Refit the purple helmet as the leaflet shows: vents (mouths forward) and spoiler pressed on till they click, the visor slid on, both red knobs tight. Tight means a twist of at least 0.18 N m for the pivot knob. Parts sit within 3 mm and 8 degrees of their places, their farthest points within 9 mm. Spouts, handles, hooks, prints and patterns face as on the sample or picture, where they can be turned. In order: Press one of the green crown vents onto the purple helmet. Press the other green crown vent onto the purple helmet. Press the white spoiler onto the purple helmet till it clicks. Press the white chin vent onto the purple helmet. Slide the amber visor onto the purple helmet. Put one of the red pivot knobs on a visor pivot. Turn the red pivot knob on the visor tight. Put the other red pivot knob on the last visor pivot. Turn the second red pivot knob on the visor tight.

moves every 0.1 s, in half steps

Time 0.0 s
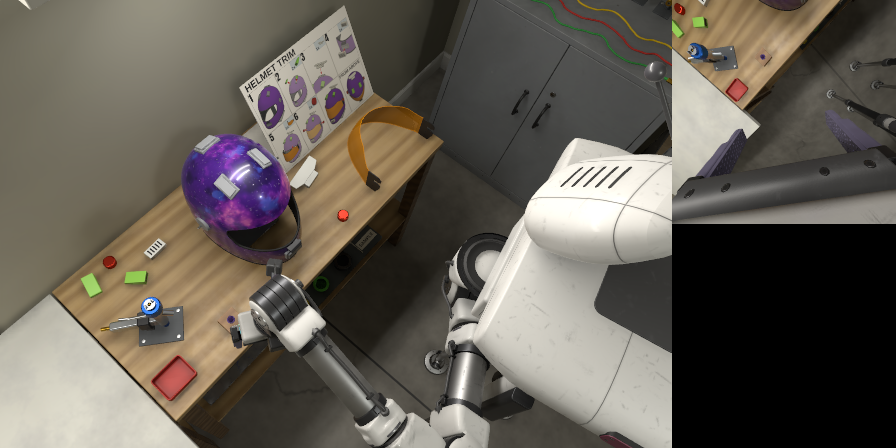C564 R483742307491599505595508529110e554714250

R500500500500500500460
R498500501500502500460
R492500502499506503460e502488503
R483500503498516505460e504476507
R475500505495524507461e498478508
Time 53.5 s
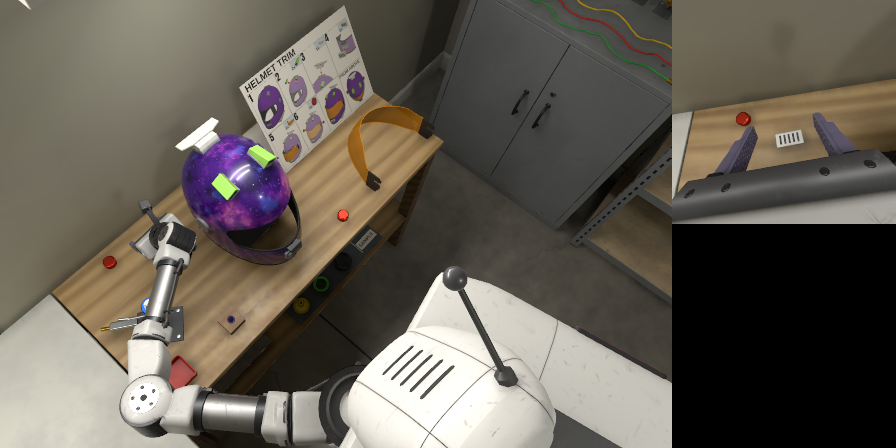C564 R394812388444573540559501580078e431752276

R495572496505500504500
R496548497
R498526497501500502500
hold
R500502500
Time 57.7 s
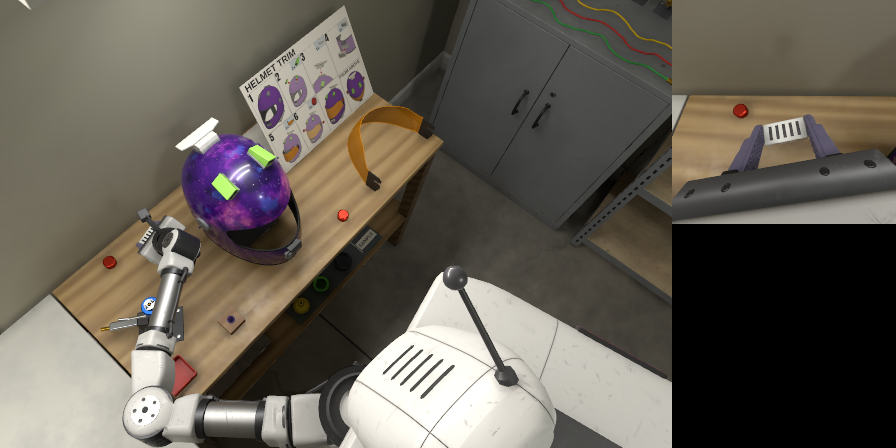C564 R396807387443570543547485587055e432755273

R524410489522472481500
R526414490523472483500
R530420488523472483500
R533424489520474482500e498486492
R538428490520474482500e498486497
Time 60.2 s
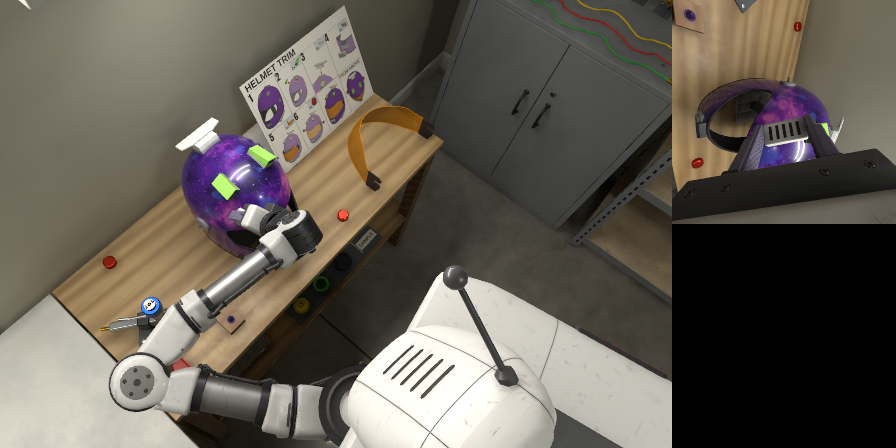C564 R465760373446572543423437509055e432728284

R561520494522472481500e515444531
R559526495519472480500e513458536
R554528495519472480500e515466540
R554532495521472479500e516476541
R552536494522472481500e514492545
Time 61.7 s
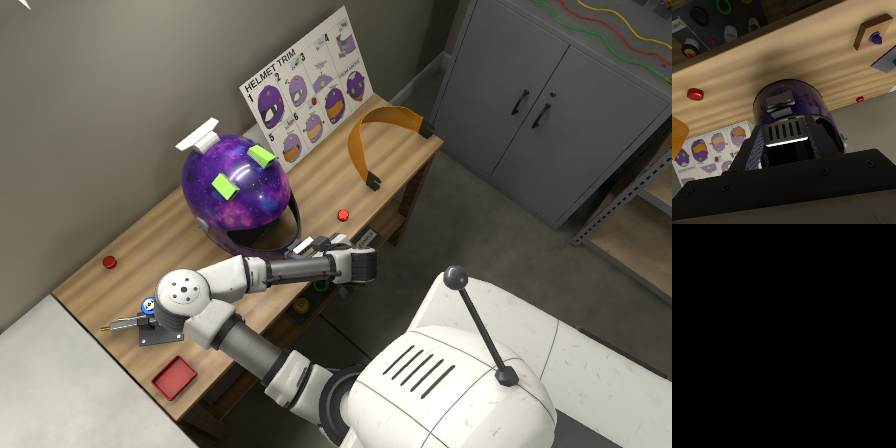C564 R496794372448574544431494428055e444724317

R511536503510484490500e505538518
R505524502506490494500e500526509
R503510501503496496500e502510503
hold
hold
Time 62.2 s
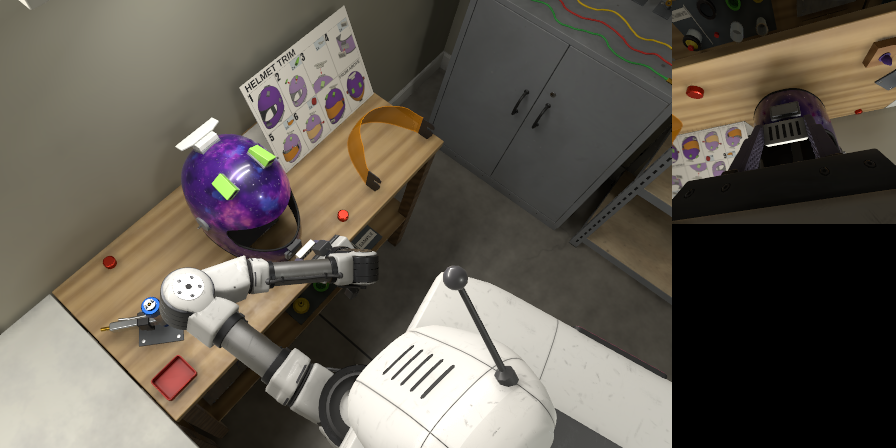C564 R497799372449574543435499424055e445730320

hold
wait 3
R498508501503502501500
R498516501505502504500
R494532501507504508500
R492546502509506509500
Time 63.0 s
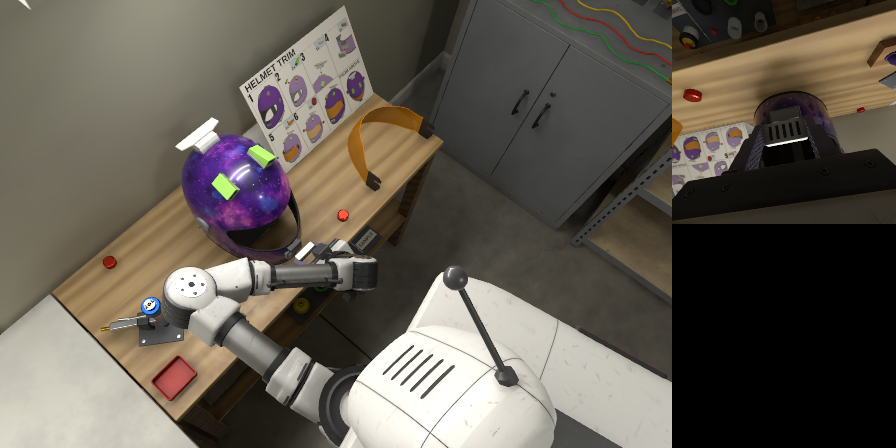C564 R496803372447570547433500425055e445732321

R489554504510506510500e505524513
R487550505510506510500e509516516
R485534511
R483514514
R484502513500500500500
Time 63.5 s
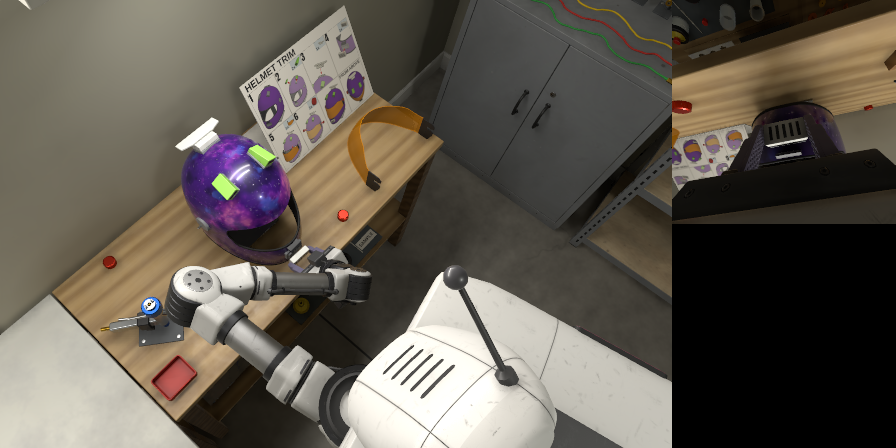C564 R492812375445565553431500428055e446735323

R490498510
R498496508
R502492508
R505492509
R505490509500500500500
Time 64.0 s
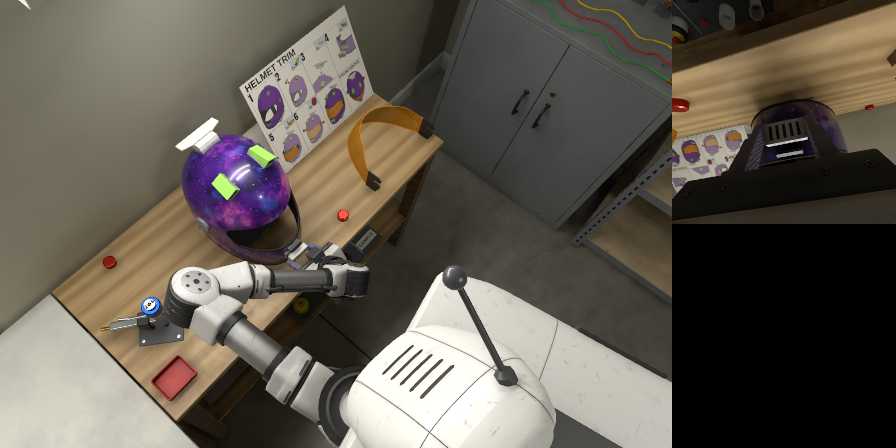C564 R492811376445566552431499427055e446735322

R503488510497498495500
R500488509494496490500e493490488
R498490508495496491500
R495494507499496494500
R491498509501498497500
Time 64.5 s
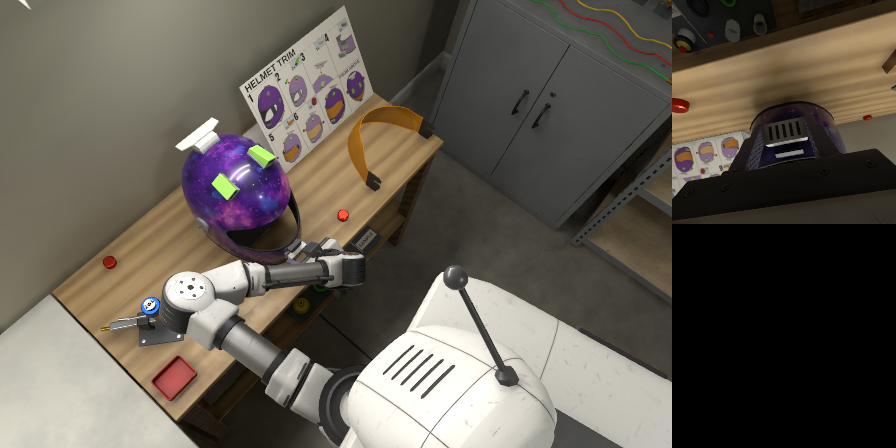C564 R491811377449574544434500425055e444734320

R487500510
R483500514506500506500
R478500519508498507500
R477500520
R476500523506500506500
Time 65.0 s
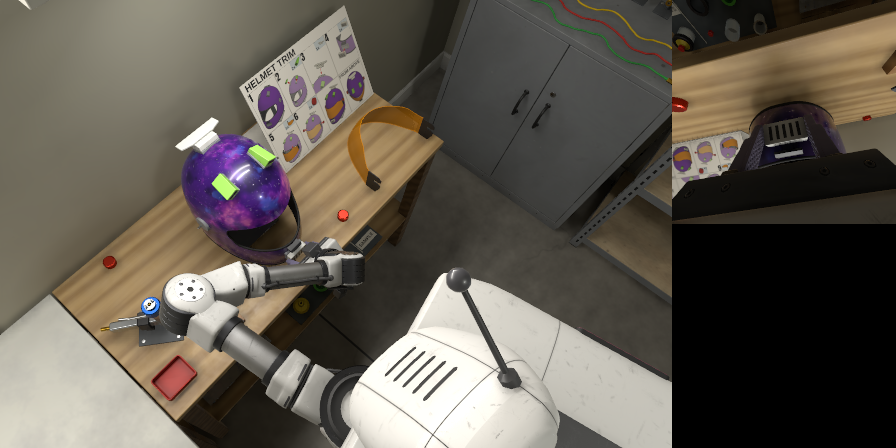C564 R491811377448573544435500424055e444735319

R474500524505500504500
R474500524504500503500
hold
hold
R471500525507500508500
R467502527509500509500
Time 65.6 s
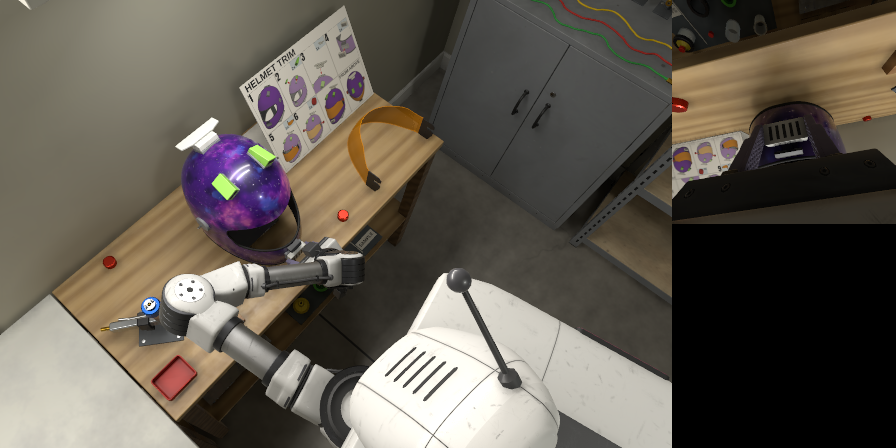C564 R491811377449573544435500424055e444735319

R467502527509500509500e499490498
hold
R471500525
R477500520506500506500
R484500513504500503500
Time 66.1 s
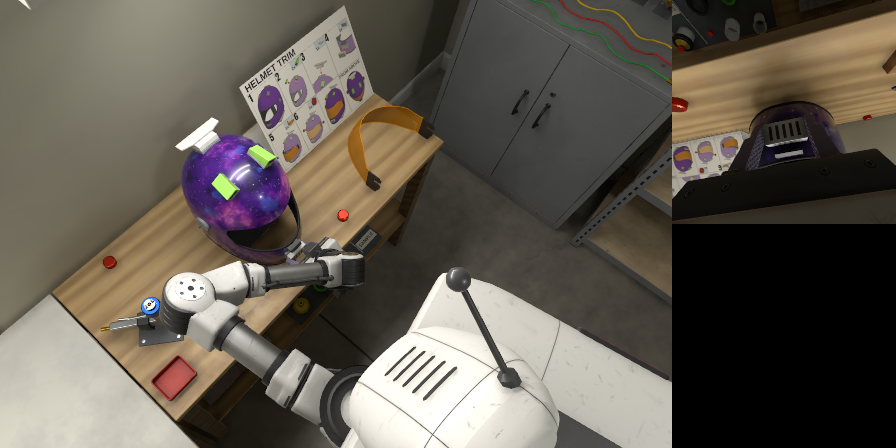C564 R491811377448573545434500425055e444734319

R494500506501500502500
R498500501500500500500
R503500498499500498500
hold
hold
R503500496499500498523
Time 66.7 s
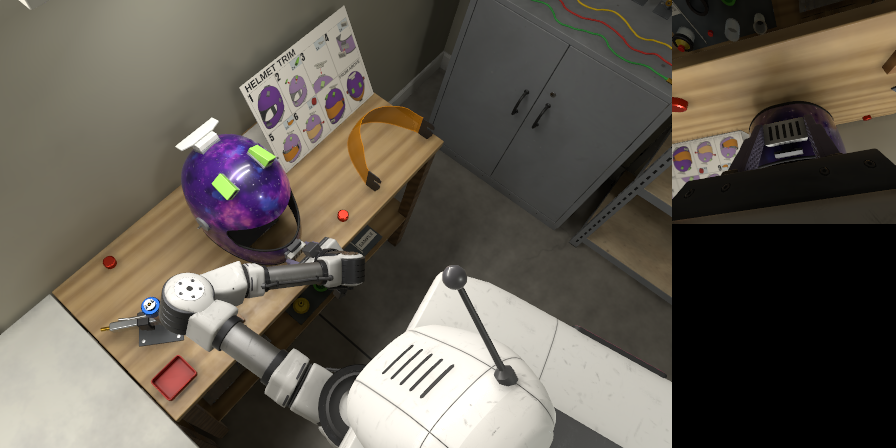C564 R491811377448573545435500424055e444735319

hold
hold
hold
hold
hold
hold
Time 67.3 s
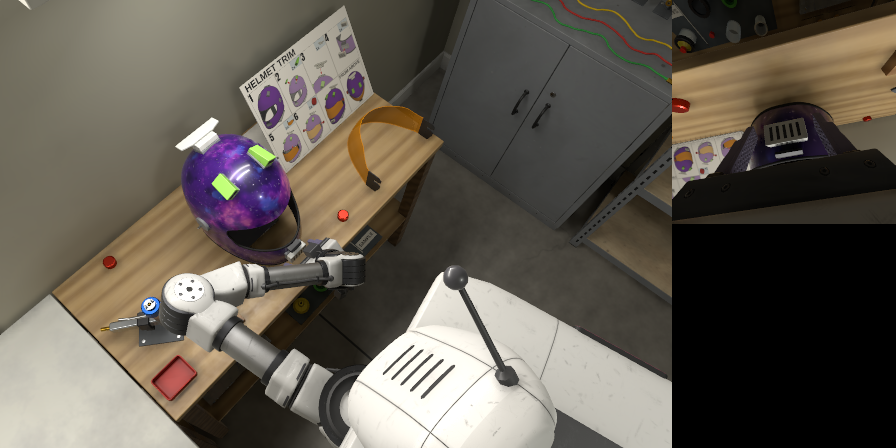C564 R492811376449574544434500425078e444735319

R506498494e506494506
R514494488
R524488477
R532484471
R529486475
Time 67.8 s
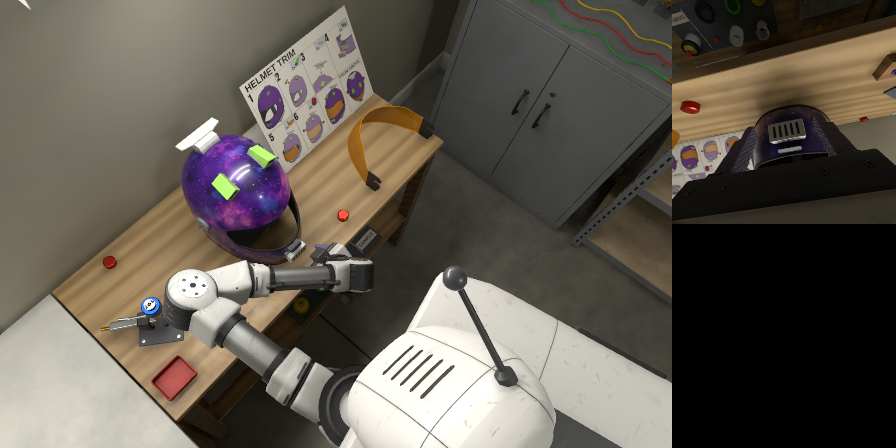C564 R497809372449574545434500425078e445735321

R520492482
R509496491
Re505496504
hold
hold
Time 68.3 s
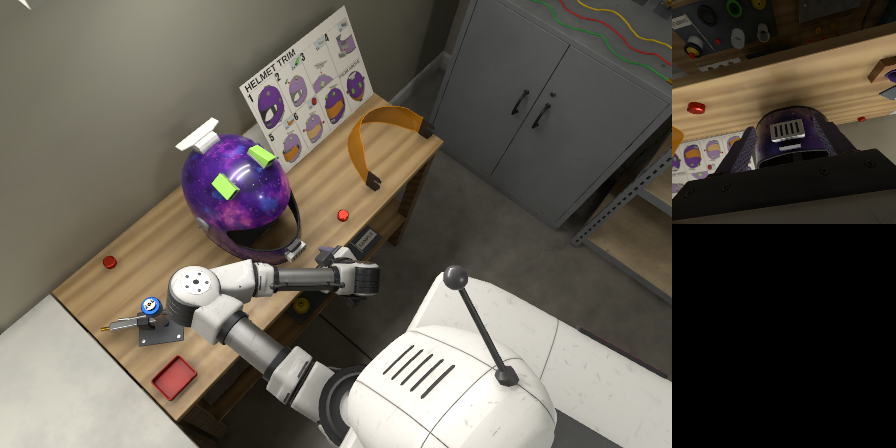C564 R499808370449574544434500424078e446735323

hold
B499498500
B499496500
B498492500
B497489500
B495486500
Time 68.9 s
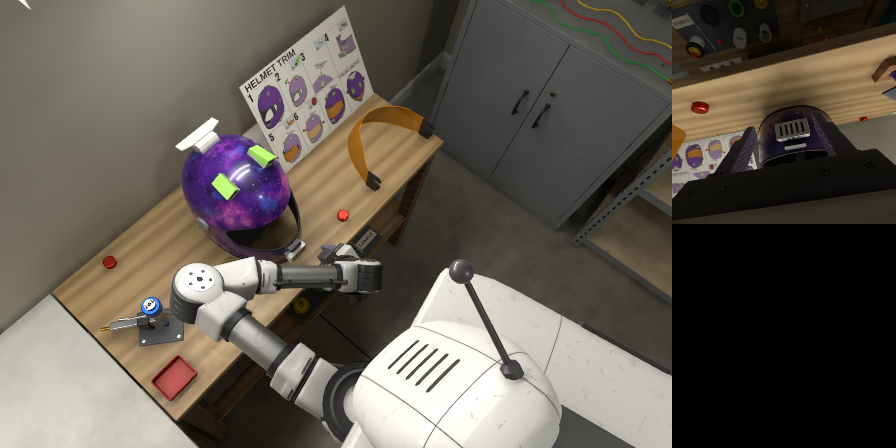C564 R501808372449574544434500424078e448735325

B495483500
B494480500
B493477500
B492474500
B491471501
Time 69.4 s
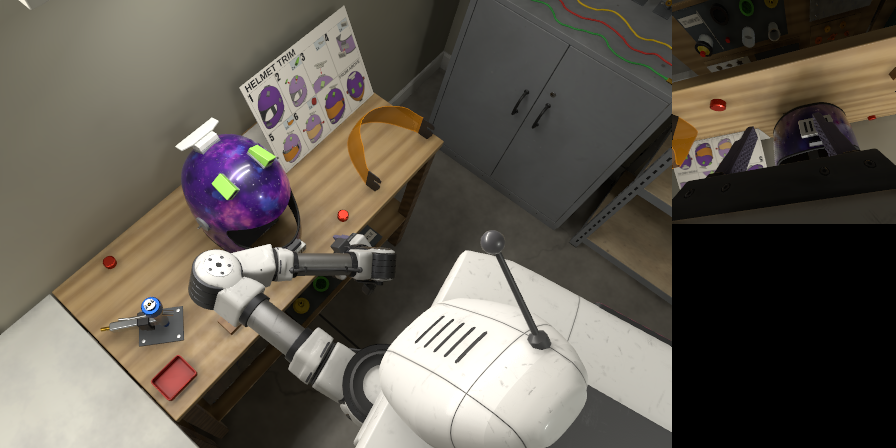C564 R509808379449574544434500424078e457735332

B491469501
B490466500
B489464500
B488462500
B488460501
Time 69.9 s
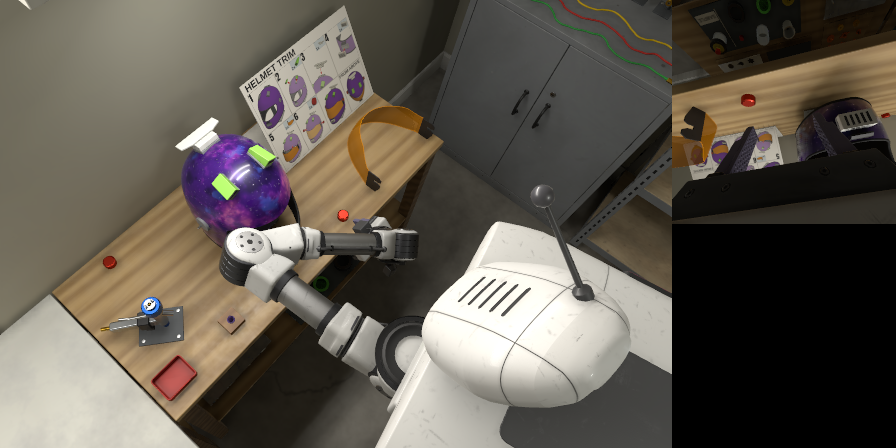C564 R523808392449574544435500424078e470735344

B488459500
B487457500
B487456500
B486454501
B486453501
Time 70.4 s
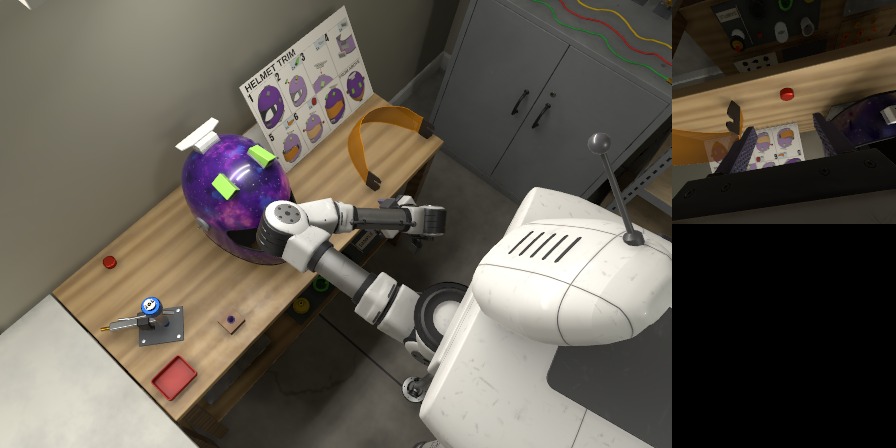C564 R540808407449574544435500424078e487735360

B486453500
B486453500
B485452500
B485452501
B486452501
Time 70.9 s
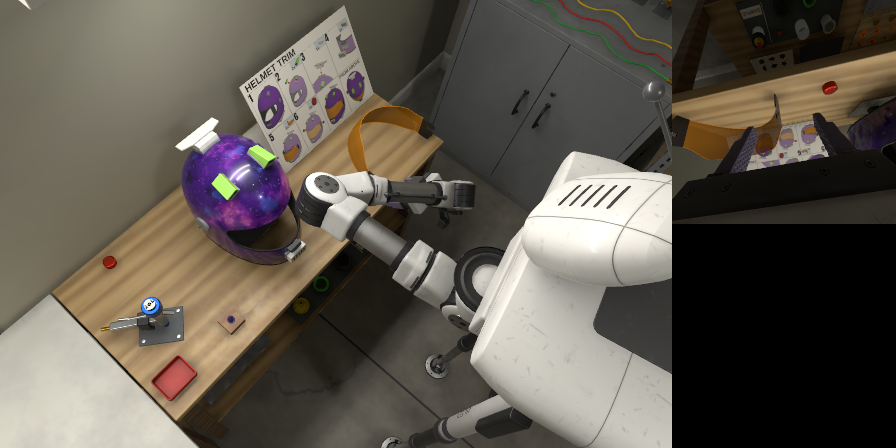C564 R559808425449574544435500424078e506735377

B486453500
B486453500
B486454500
B487455501
B487457501
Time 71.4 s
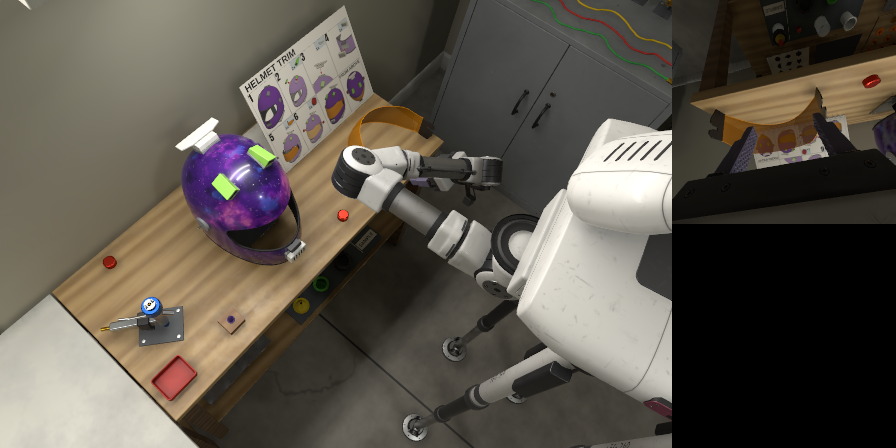C564 R577808442449574544435500424078e525735394

B487459500
R500500500 B488460500
B489462500
B489463501
B489466500
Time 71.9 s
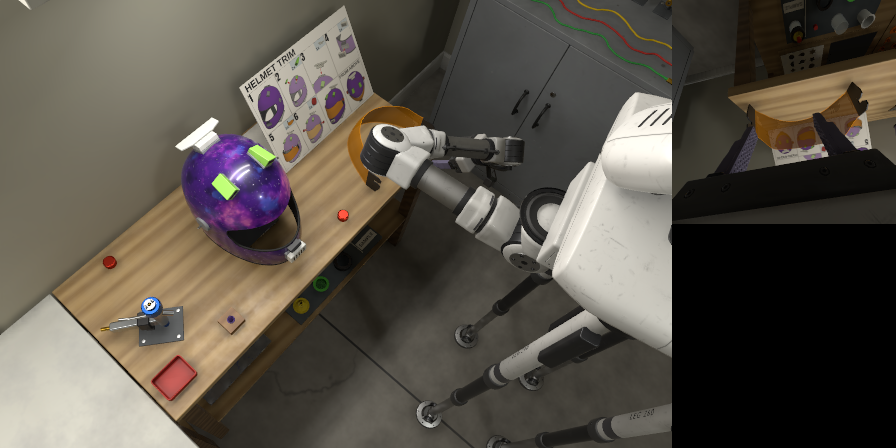C564 R592808456449574544435500424078e540735409

B490468500
B491471500
B492474501
B493477500
B494479500
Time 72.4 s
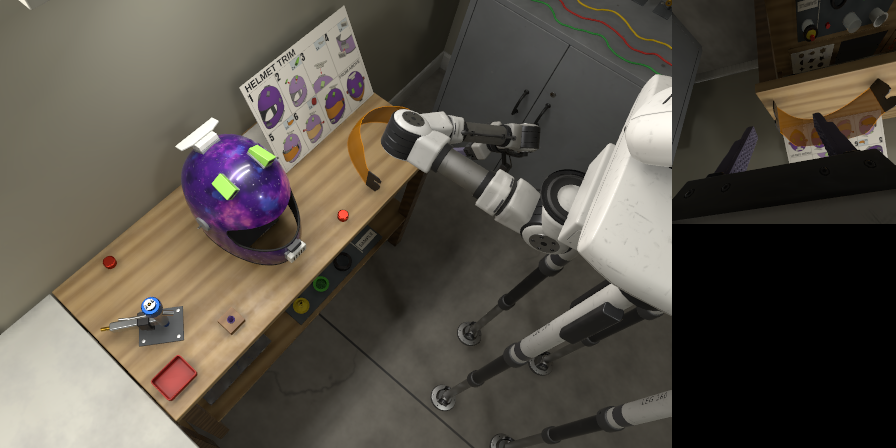C564 R603808466448574544435500424078e551735419

B495482500
B496485500
B497488500
B497492500
B498495500
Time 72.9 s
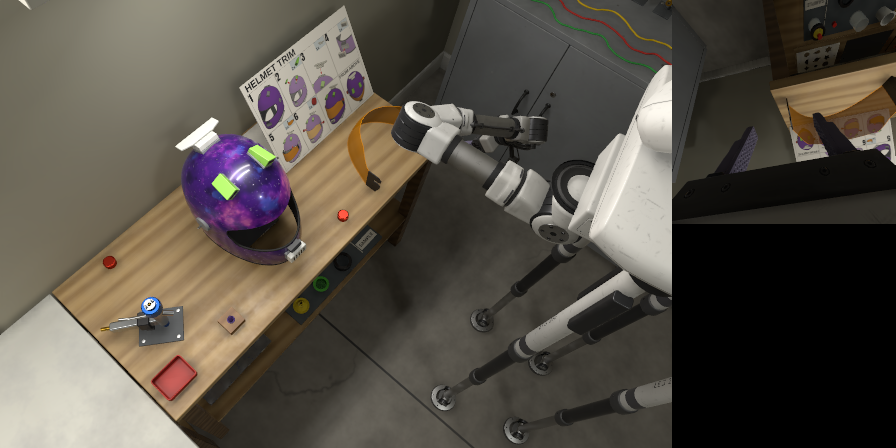C564 R609808472448574544435500424078e557735424

hold
hold
R500498500500500500460
R498490501497502502460
R497476504490502503460
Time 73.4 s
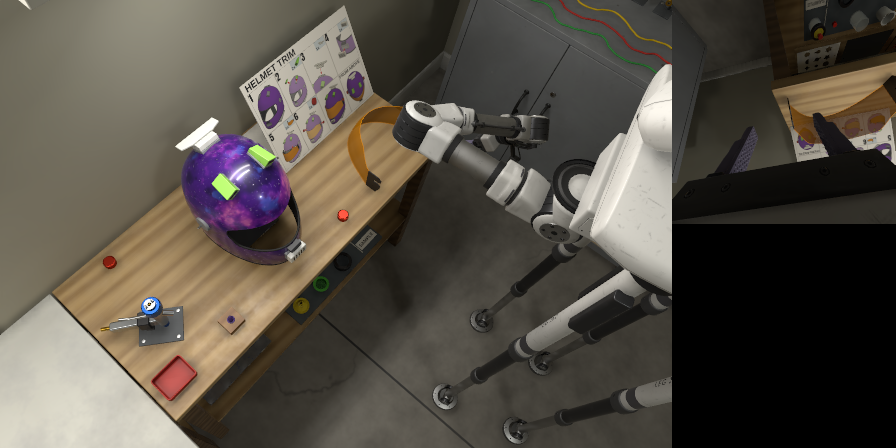C564 R609807472448574544435499424078e557735424

R498452508482504505500e509450504
R496434509474508507500e518410504
R489422513469510510462e520402498
R483422514467510511500e513424490
R474428515466510510500e507444484
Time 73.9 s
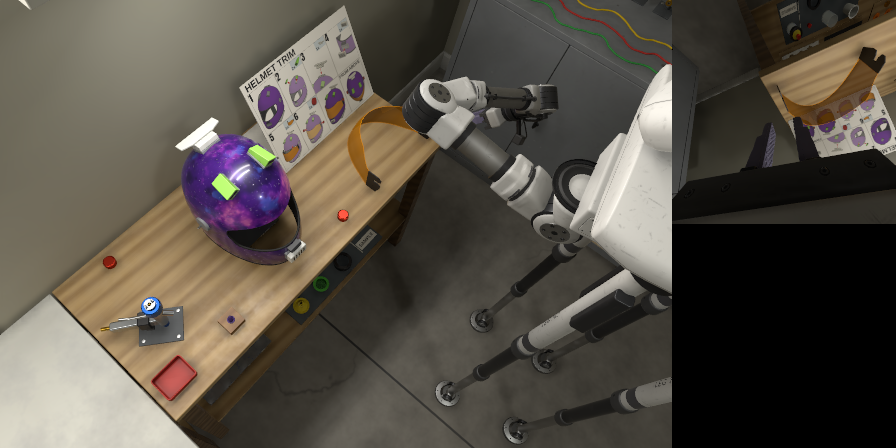C564 R607791475445578530431478431024e560717424

R465436515465510508500e503454480
R459442516464512506500
R452448517464512506500
R445458517464512506500
R441464517466512505500
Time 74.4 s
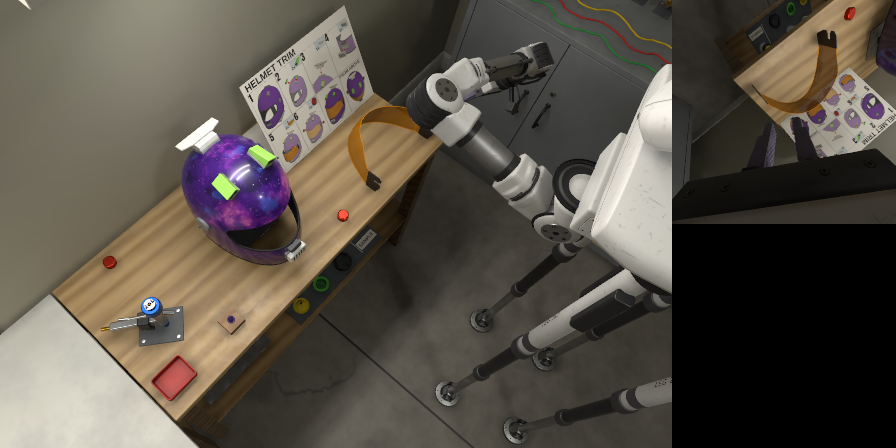C564 R596776479443582510426455449024e560708419

R436472517465512503500
R431478516464512502500e500490491
R428488515464512502500e502492495
R425494514465512499500e501496497
R424500512465512499500
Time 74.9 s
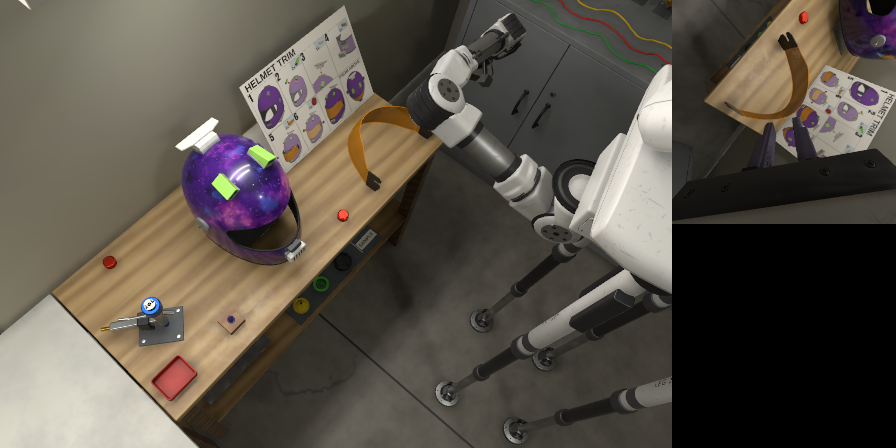C564 R578772482443582490422443474024e560706417

R423506511466512496500
R425516510466512496500
R424522508466512496500
R425530505465512494500
R426534502466510492500e504522519
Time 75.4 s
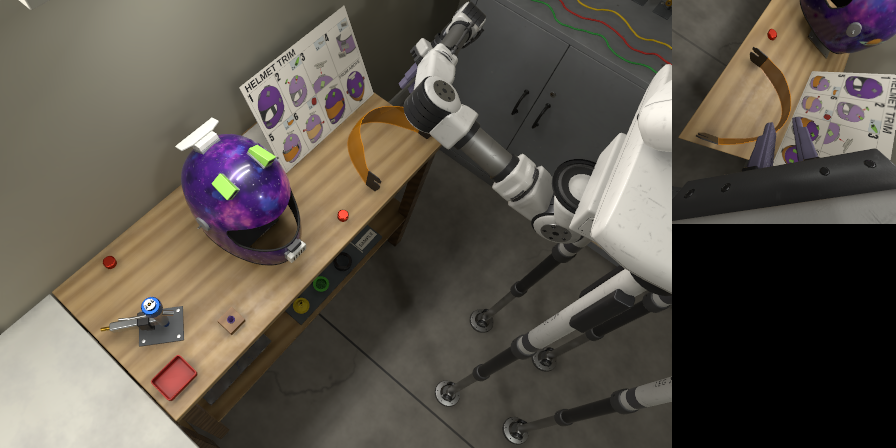C564 R559776484445578470418443500024e559711419

R429542500466510492500
R433548499467510491500e510522526
R438556496466510489500e513524527
R441558492468510488500e510536531
R447562491468510488500e507548526
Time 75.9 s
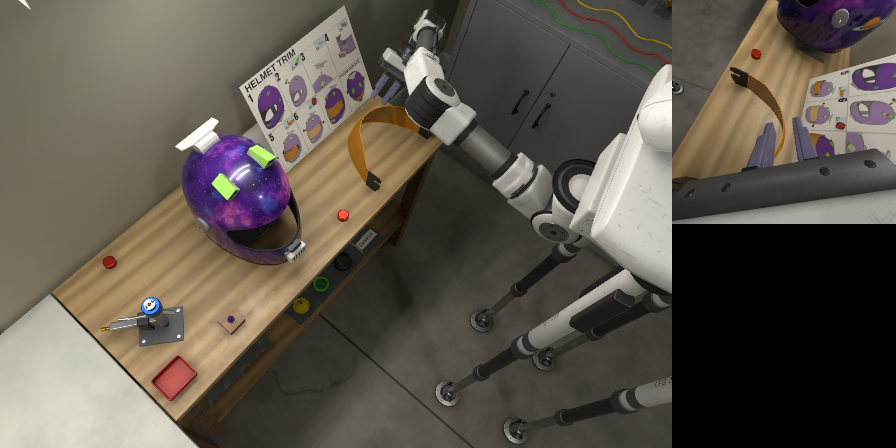C564 R541788483450572451414455523024e562718427

R453562490473508488500e507550526
R467548491479506491500
R480530493487504493500
R492512498495502498500
R497504499
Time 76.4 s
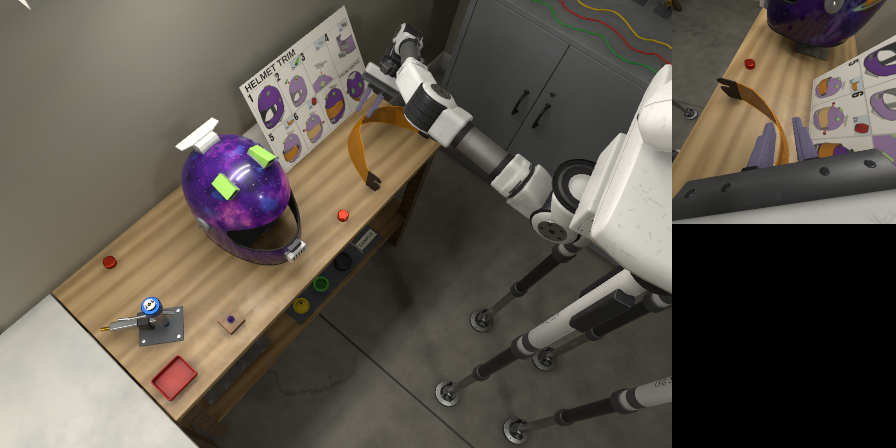C564 R534799481453567442412467533024e563727431

hold
R500500500500500500500
hold
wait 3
R497512495501500502500
R495524491499500503500
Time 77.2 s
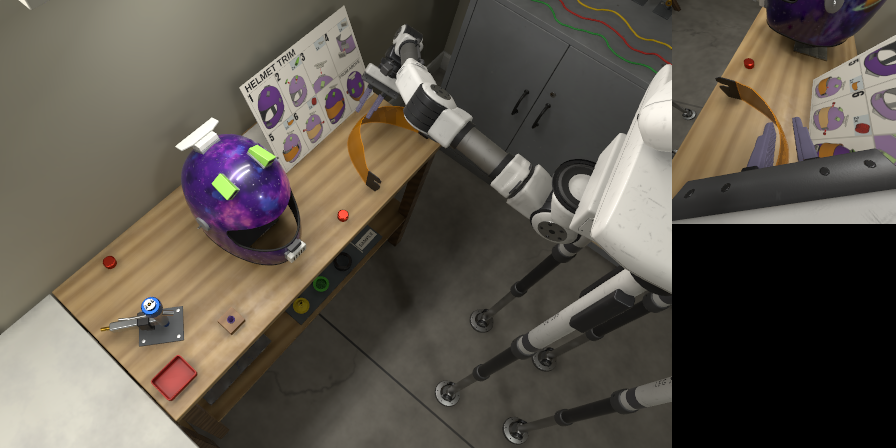C564 R533800481452566442412466533024e563728431

R495532491499500503500
R498530497
R500526500
R500522500
R500516500
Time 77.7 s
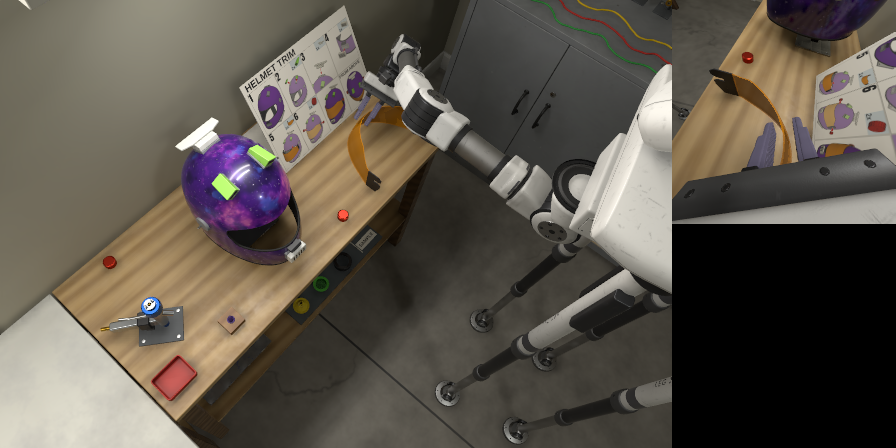C564 R533807480452566442413465533024e563732431

R500510500
hold
hold
R500500500500500500475
hold
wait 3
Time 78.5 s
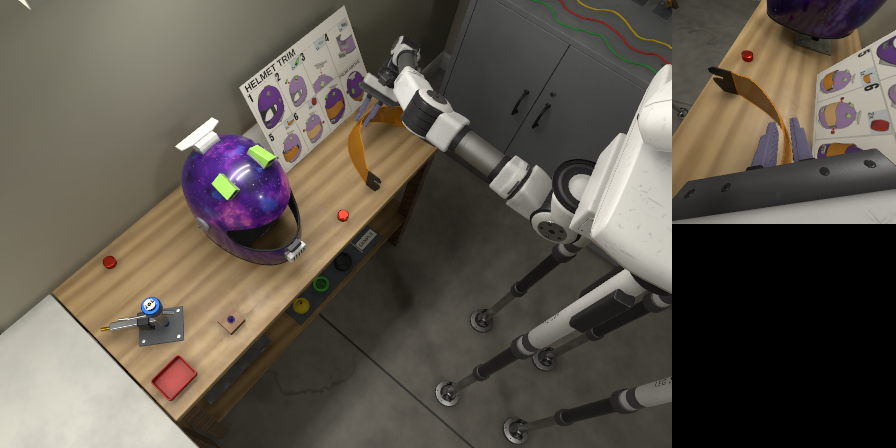C564 R533808480452566442413465533010e563733431

hold
hold
R502494499
R502482499
R500464500
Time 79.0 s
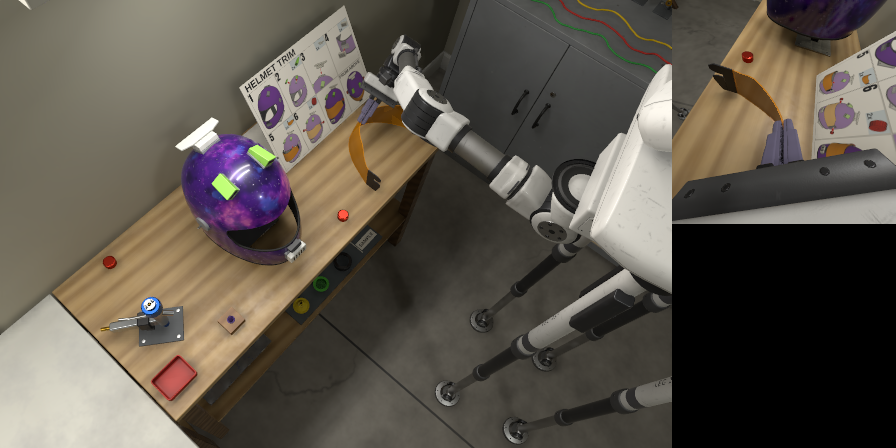C564 R533806480451566442413465534002e562732431

R498454501e501470497
R498458501e502468495
R500470500
hold
R500496500
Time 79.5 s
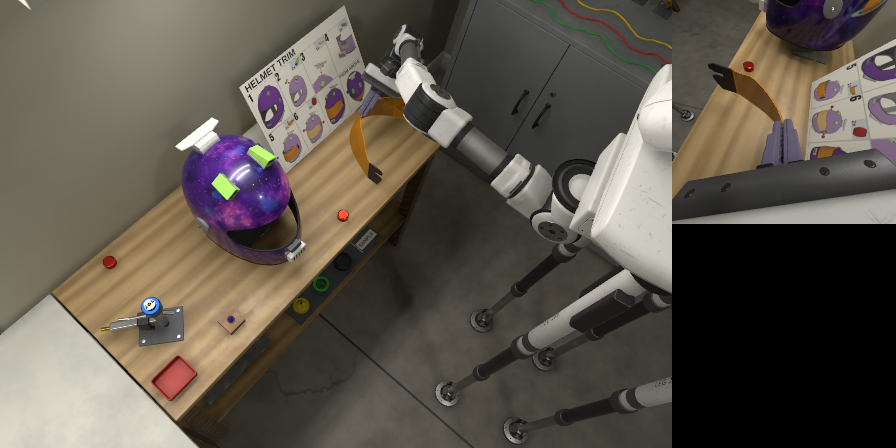C564 R533798480452566442413465533002e562726430

hold
hold
R508500493500496500500
R516500484500492500500
R531500469500484500500e493488488
R545498454500476500500e495474487
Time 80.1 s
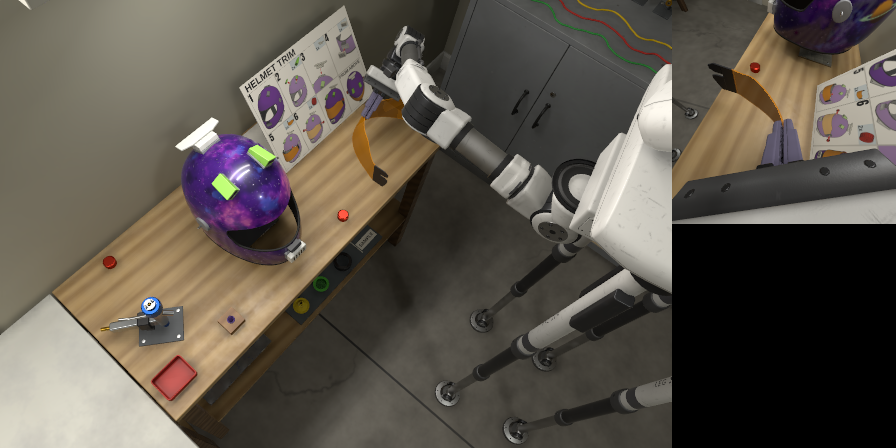C564 R536798477455566440411465528002e562726429

R558498440499468498500e491472480
R565498432499464498500e484480472
R567498431499462498500e487474473
R566498429500460500500e488468470
R561494429500460500500e484470463
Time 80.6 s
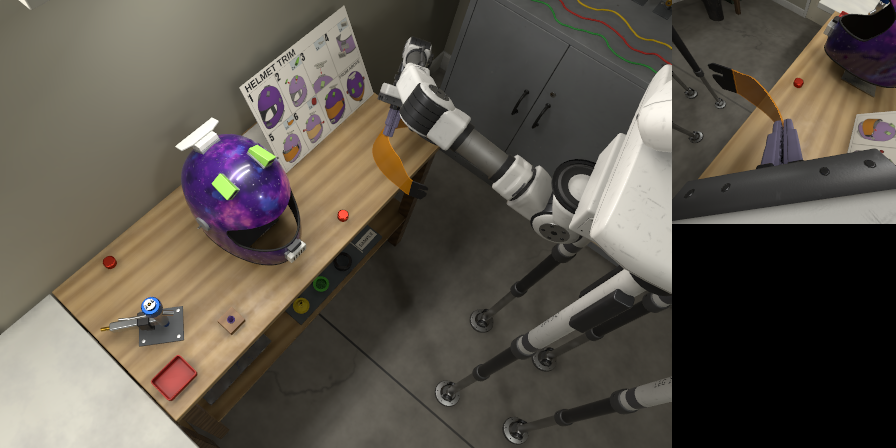C564 R552798460475566429407464500002e559718422

R557492429499460498500e477482455
R552488432499460498500e476482449
R547486433499460498500e477482446
R543484433500460500500e479478441
R538484433500460500500e475488434
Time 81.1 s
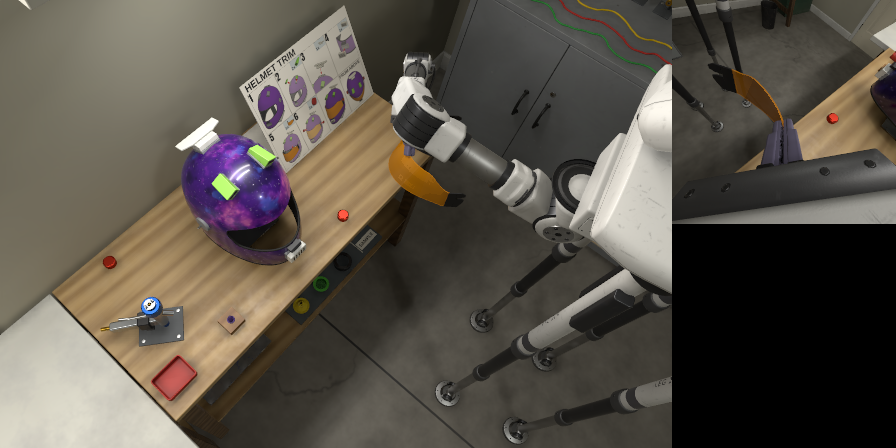C564 R566795443501566425412464468002e553713409

R535482435500460500500
R533482436499460498500
R528480436499460498500
R525478438500460500500
R519476439500462500500e486492409
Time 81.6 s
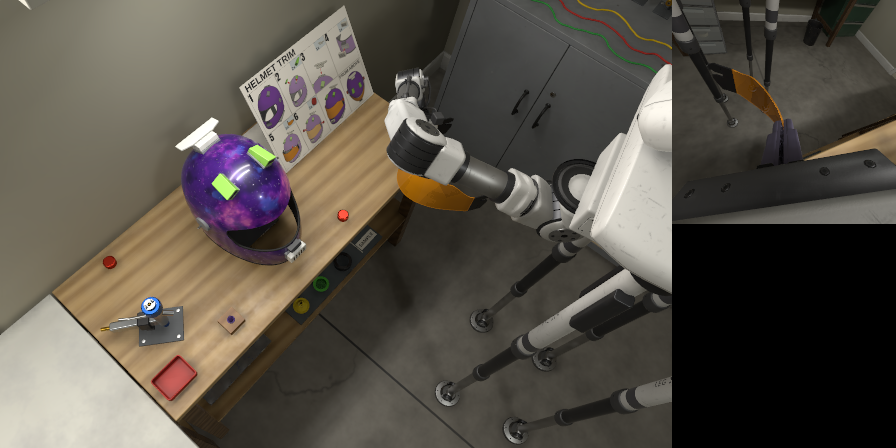C564 R574790426526566429429464440002e549708390

R517476440500462500500e488500404
R513476440499462498500e493502401
R511474441499460498500e498506394
R507474443500462500500e503510391
R503474443498462501500e513502392
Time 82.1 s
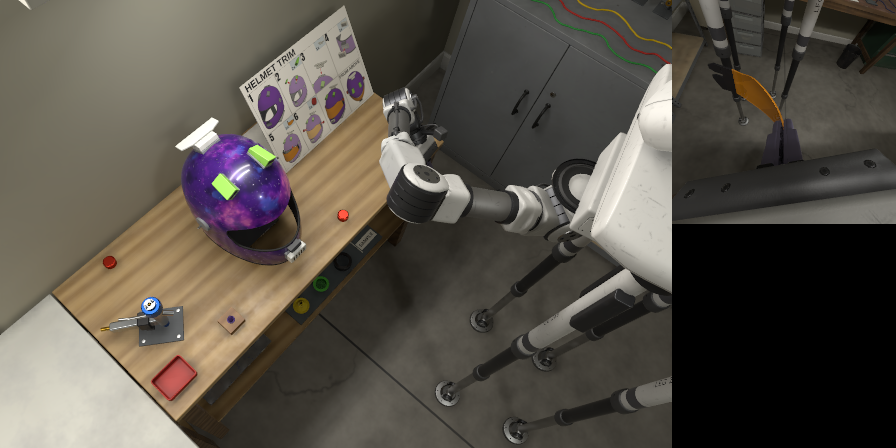C564 R578784411549566442453464419002e548708363

R499474445498462501500e518508394
R498474446499462498500e526506394
R494472448499462498500e532506397
R491472448500462500500e539512401
R488472450500462500500e545508404
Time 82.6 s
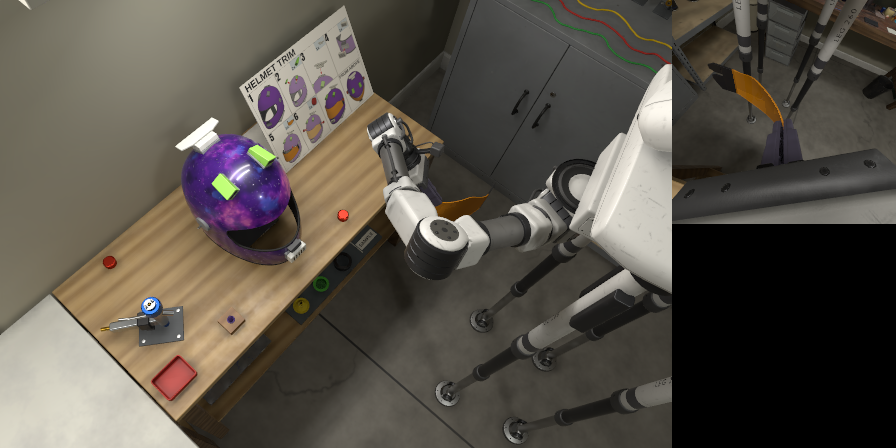C564 R577777397565566462484463409002e556710336

R483474450500462500500
R479474454499462498500
R477474455499462498500e551500431
R473474456500462500500e551516431
R468474456500462500500e549512440
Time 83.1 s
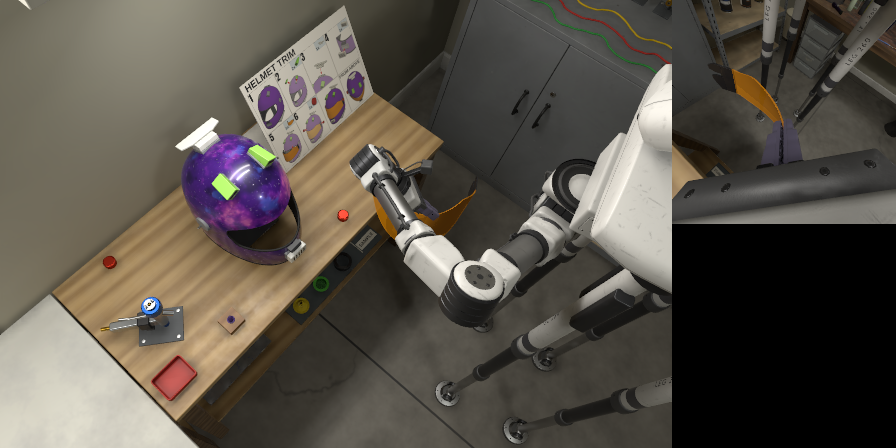C564 R572770385574565486516463409002e569710316

R466476459500462500500
R461476462498462501500
R455480465498464501500
R452480467499464498500
R446482468500462500500
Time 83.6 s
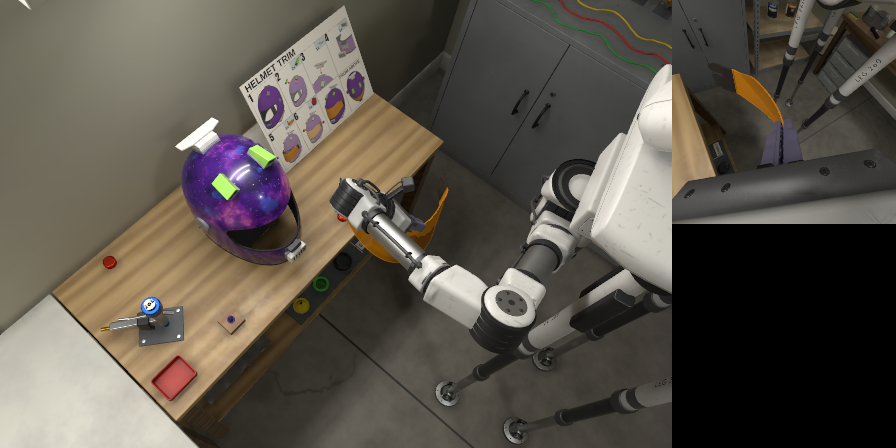C564 R562765376575565511545462419002e580709306

R441484471500462500500e519524476
R435488477500462500500e508530482
R428494483500462500500e500524491
R418498488500462500500e490512503
R410502495500462500500e479512512
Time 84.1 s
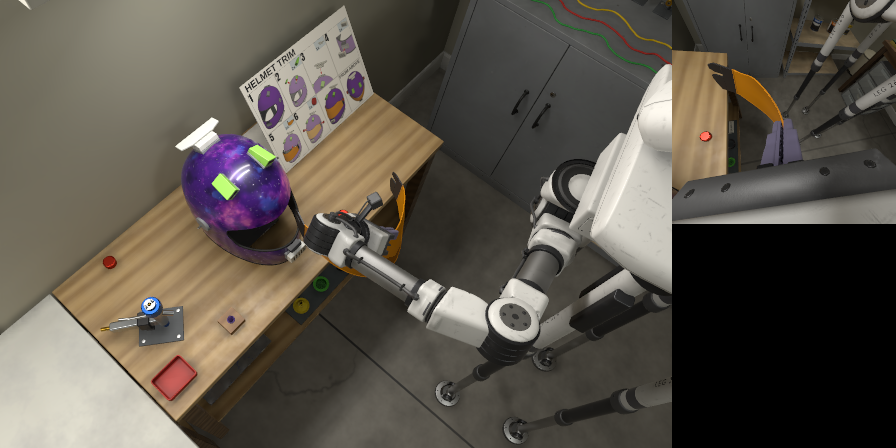C564 R544762370567565536570462440002e582714303

R406510504500466500500e468514520
R404518512500468500500
R401526523500472500500
R399532529498474501500
R410534532498480501500e446528546
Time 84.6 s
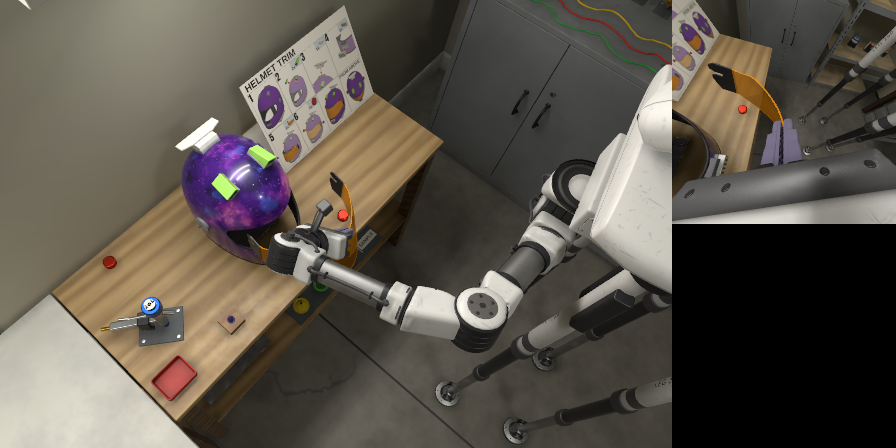C564 R519767373555565552583461461002e571721311

R423532529500482500500e454522544
R445524521500488500500e467520532
R467514514e480512522
R486506508499498503500
hold
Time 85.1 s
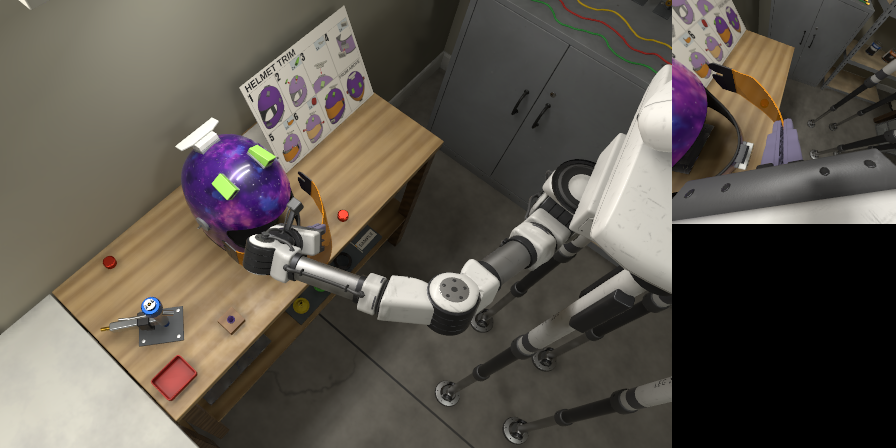C564 R506772377550565557587461469002e563725318

hold
hold
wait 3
R496500505
R492502507e493518504
R486504512e487528510
